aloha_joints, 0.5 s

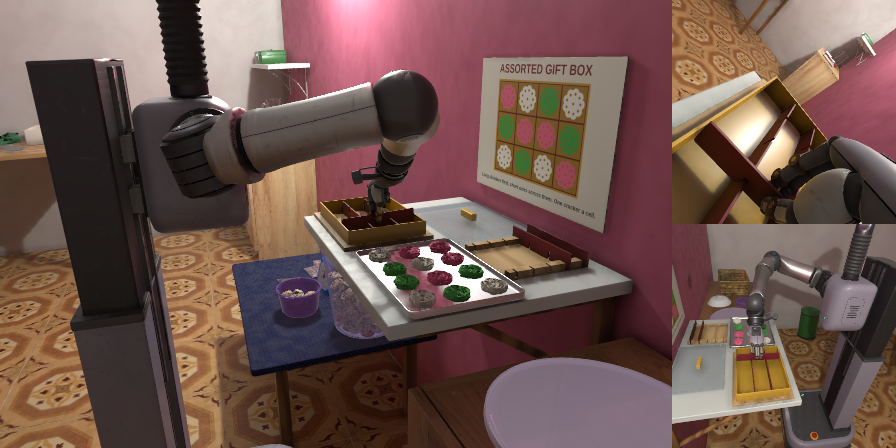R joints 106 25 65 107 -65 -31 -24, 405 113 43, 1 5 -100, -1 100 5, 0, tips 12 33 104, 20 45 105, 5 45 105, -8 35 49. Torso joints 700. Base. Camera 102 -879 382, 20 93 -32, 97 -22 -4
[1.854, 0.437, 1.136, 1.873, -1.141, -0.534, -0.414, 0.00, 0.012, 0.033, 0.104, 0.020, 0.045, 0.105, 0.005, 0.045, 0.105, -0.008, 0.035, 0.049, 0.700, 0.000, 0.000, 0.000]

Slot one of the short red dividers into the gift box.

[1.832, 0.424, 1.114, 1.862, -1.158, -0.506, -0.418, 0.00, 0.013, 0.037, 0.103, 0.020, 0.043, 0.104, 0.006, 0.044, 0.104, -0.008, 0.035, 0.049, 0.700, 0.000, 0.000, 0.000]
